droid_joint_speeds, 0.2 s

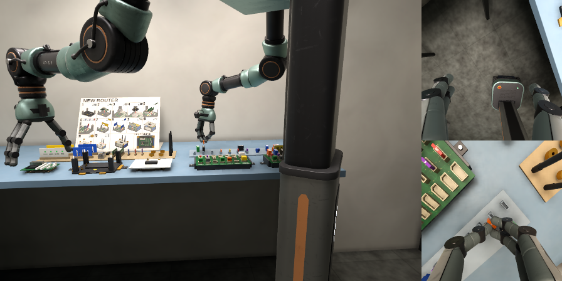R joints -1 28 78 32 -73 1, 421 -417 79, 10 6 -99, 99 -13 9, 0, tips 0 -8 145, 12 7 147, -12 3 145. L joints 24 0 69 0 -93 90, 545 237 155, 0 0 -100, 0 -100 0, 126, tips 0 75 145, 12 -74 147, -12 -74 147. Torso joints 937. Base. Camera -186 606 334, 48 -85 -21, -87 -49 -1

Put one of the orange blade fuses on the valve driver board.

[-0.63, 0.02, 0.78, -0.08, -0.03, 0.45, 1.00, 0.000, 0.009, -0.003, 0.000, -0.008, -0.003, 0.000, -0.007, -0.004, 0.00, 0.00, 0.00, 0.00, 0.00, 0.00, 0.00, 0.000, 0.000, 0.000, 0.000, 0.000, 0.000, 0.000, 0.000, 0.000, 0.000, 0.000, 0.000, 0.00]
